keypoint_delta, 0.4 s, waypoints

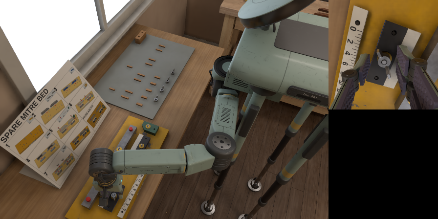R -175 949 351, 0 100 0, -100 0 7, 39. Base. Camera 1007, 1 79 61, 100 -1 0

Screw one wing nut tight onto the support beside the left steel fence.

R499500500470501501532501498 B500500500
